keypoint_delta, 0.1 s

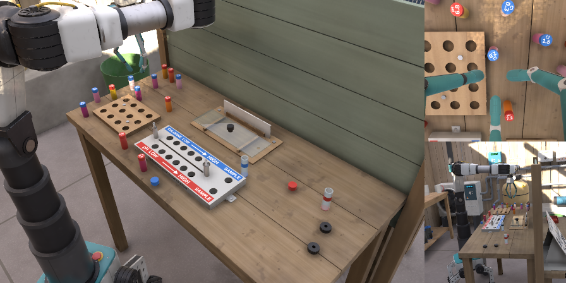R -295 666 1235, 0 100 0, 98 0 22, 35, tips 0 -24 200, 21 12 200, -21 12 200. Base. Camera 814, -2 64 77, 100 4 0

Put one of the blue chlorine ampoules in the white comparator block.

R496502507496500499505500501i500500500m500500500 B500500500
